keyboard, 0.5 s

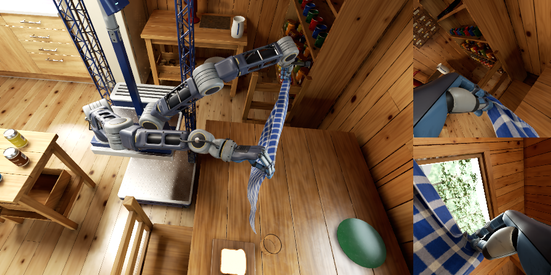R 196 546 285, 69 50 -53, 59 -81 0, 0, tips 13 34 103, 19 41 105, 3 37 105, -11 38 102. L 400 643 830, 19 97 -13, -33 -6 -94, 0, tips 12 -38 105, 19 -43 106, 4 -38 104, -10 -38 102. Camera 1116, 2 81 59, 100 -2 0

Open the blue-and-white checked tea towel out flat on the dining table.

R> d43 f74 s4 k5 q1 j2 L> d47 r13 w8 i11 e1 l7
